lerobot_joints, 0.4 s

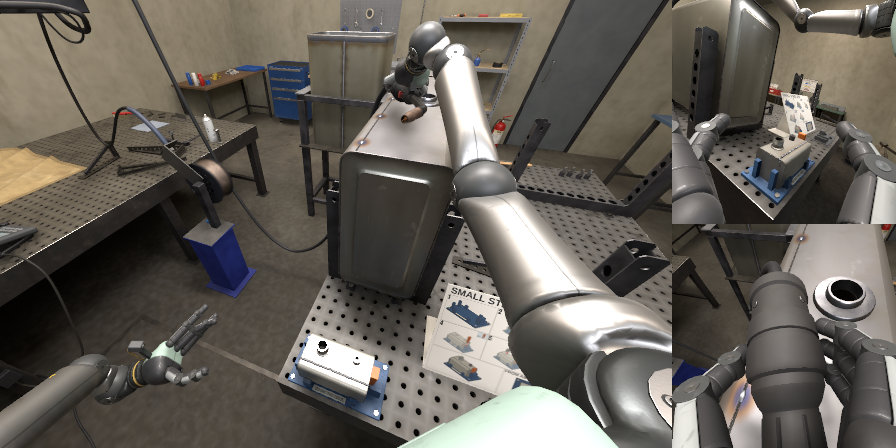R joints 81 28 -11 49 -30 -69 129, 865 -521 686, 76 -34 -55, -40 -92 1, 66, tips 0 -42 144, 23 39 147, 0 41 147, -23 34 147. L joints 44 41 -80 52 -56 93 94, 477 178 262, -5 -96 27, -99 10 14, 110, tips 0 64 145, 23 -102 129, 0 -63 147, -23 -102 129. Torso joints 938. Base. Head -20 41. Camera 140 -32 871, 70 -26 -66, -34 -94 0
{"right_j1.pos": 80.9, "right_j2.pos": 28.1, "right_j3.pos": -10.7, "right_j4.pos": 48.7, "right_j5.pos": -30.3, "right_j6.pos": -69.5, "right_j7.pos": 129.3, "right_grip.pos": 52, "right_thumb_x.pos": 0.0, "right_thumb_y.pos": -42.0, "right_thumb_z.pos": 144.3, "right_index_x.pos": 23.0, "right_index_y.pos": 38.7, "right_index_z.pos": 146.6, "right_middle_x.pos": 0.0, "right_middle_y.pos": 41.4, "right_middle_z.pos": 147.2, "right_ring_x.pos": -23.0, "right_ring_y.pos": 34.3, "right_ring_z.pos": 146.7, "left_j1.pos": 44.1, "left_j2.pos": 41.0, "left_j3.pos": -80.1, "left_j4.pos": 52.0, "left_j5.pos": -55.6, "left_j6.pos": 93.5, "left_j7.pos": 94.1, "left_grip.pos": 87, "left_thumb_x.pos": 0.0, "left_thumb_y.pos": 64.4, "left_thumb_z.pos": 144.7, "left_index_x.pos": 23.0, "left_index_y.pos": -102.4, "left_index_z.pos": 129.3, "left_middle_x.pos": 0.0, "left_middle_y.pos": -63.1, "left_middle_z.pos": 146.6, "left_ring_x.pos": -23.0, "left_ring_y.pos": -102.4, "left_ring_z.pos": 129.3, "t1.pos": 937.6, "forward.pos": 0.0, "left.pos": 0.0, "turn_left.pos": 0.0, "pan.pos": -20.1, "tilt.pos": 41.2}

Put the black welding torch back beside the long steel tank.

{"right_j1.pos": 80.1, "right_j2.pos": 28.2, "right_j3.pos": -10.0, "right_j4.pos": 51.1, "right_j5.pos": -30.7, "right_j6.pos": -70.5, "right_j7.pos": 130.1, "right_grip.pos": 40, "right_thumb_x.pos": 0.0, "right_thumb_y.pos": -7.2, "right_thumb_z.pos": 135.0, "right_index_x.pos": 23.0, "right_index_y.pos": 23.3, "right_index_z.pos": 143.7, "right_middle_x.pos": 0.0, "right_middle_y.pos": 22.6, "right_middle_z.pos": 144.4, "right_ring_x.pos": -23.0, "right_ring_y.pos": 15.5, "right_ring_z.pos": 142.4, "left_j1.pos": 44.0, "left_j2.pos": 41.3, "left_j3.pos": -80.2, "left_j4.pos": 52.2, "left_j5.pos": -55.6, "left_j6.pos": 93.6, "left_j7.pos": 94.0, "left_grip.pos": 87, "left_thumb_x.pos": 0.0, "left_thumb_y.pos": 64.3, "left_thumb_z.pos": 144.7, "left_index_x.pos": 23.0, "left_index_y.pos": -102.5, "left_index_z.pos": 129.6, "left_middle_x.pos": 0.0, "left_middle_y.pos": -63.0, "left_middle_z.pos": 146.6, "left_ring_x.pos": -23.0, "left_ring_y.pos": -102.5, "left_ring_z.pos": 129.6, "t1.pos": 938.2, "forward.pos": 0.1, "left.pos": 0.0, "turn_left.pos": 0.0, "pan.pos": -20.1, "tilt.pos": 41.2}
